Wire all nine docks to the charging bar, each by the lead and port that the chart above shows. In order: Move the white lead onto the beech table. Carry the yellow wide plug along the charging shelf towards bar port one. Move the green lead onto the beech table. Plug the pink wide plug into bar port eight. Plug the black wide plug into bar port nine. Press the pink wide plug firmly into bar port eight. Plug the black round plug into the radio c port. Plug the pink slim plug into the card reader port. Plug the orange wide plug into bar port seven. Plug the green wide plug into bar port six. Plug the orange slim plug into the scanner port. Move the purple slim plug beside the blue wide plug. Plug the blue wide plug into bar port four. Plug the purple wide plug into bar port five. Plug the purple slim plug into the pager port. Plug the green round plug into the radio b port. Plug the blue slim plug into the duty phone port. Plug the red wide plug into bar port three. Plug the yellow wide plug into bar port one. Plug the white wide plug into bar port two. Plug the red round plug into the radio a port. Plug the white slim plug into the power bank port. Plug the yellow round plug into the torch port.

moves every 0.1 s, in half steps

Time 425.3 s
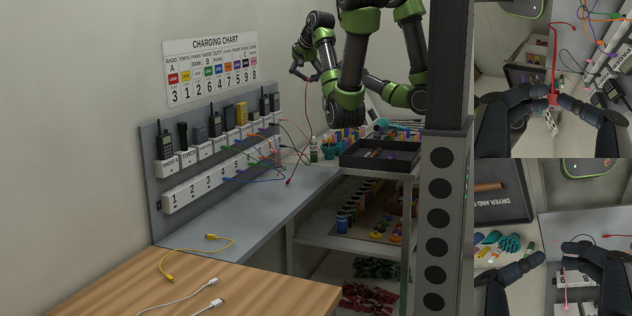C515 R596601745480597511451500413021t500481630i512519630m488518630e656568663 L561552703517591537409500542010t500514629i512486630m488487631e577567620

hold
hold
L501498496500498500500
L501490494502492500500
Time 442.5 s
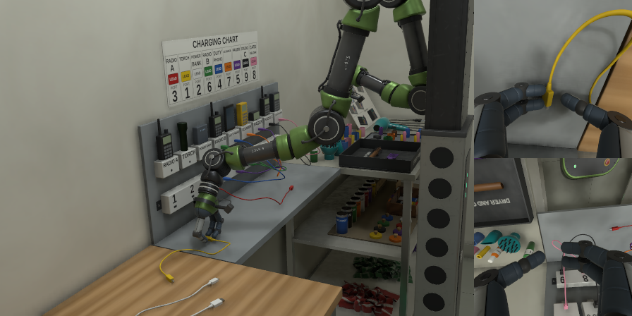C515 R596601745480597511451500413021t500481630i512519630m488518630e656568663 L468653591497600501454500411020t500519629i512482630m488481631e558569592

L506484501506510509500
L511482506512516516500
L512482508514518519500
L512488510514516519500
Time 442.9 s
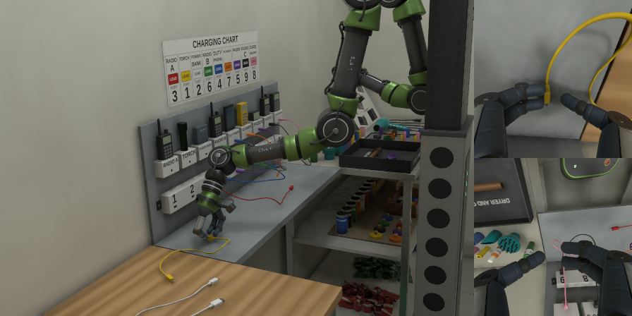C515 R596601745480597511451500413021t500481630i512519630m488518630e656568663 L468651592490599507448501415020t500519629i512482630m488481631e565571590

L510490508510514516500
L507494505506508511500
hold
hold
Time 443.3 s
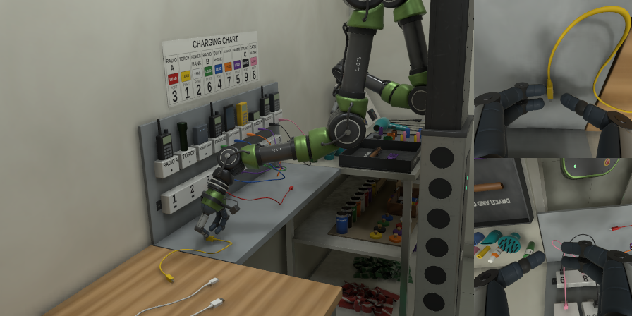C515 R596601745480597511451500413021t500481630i512519630m488518630e656568663 L469649593483598513442501418020t500519629i512482630m488481631e571572589

hold
L502500500
L502500502500500498500
L500504510492498493500
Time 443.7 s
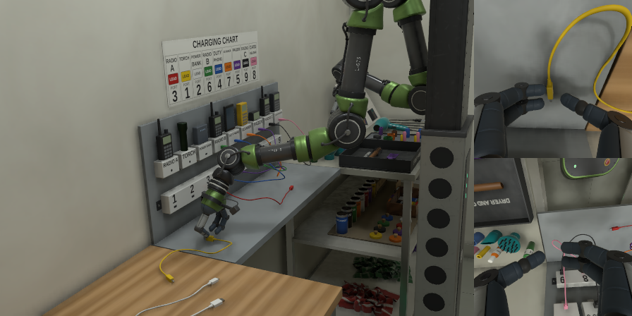C515 R596601745480597511451500413021t500481630i512519630m488518630e656568663 L469650593484598513443501418020t500519629i512482630m488481631e571572589

L497510517487496486500
L495516517487498488500
L501522512
L504520507
